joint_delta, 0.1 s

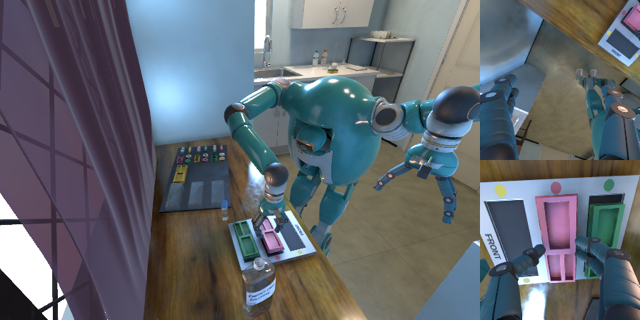R joints 109 19 -92 74 -90 72 -73, 491 86 53, 6 -1 -100, 88 -47 6, 44, tips 0 -31 145, 12 30 146, -12 30 146. L joints 56 123 -24 120 -58 87 -61, 341 398 303, 0 0 -100, 0 -100 0, 126, tips 0 75 145, 12 -74 147, -12 -74 147. Torso joints 430. Base. Camera 935 433 689, -57 -63 -53, -73 68 -2

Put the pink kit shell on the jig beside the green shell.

R494498496499493491502485t500514497i500489498m500487497 L500500499500500499499500 B500500500
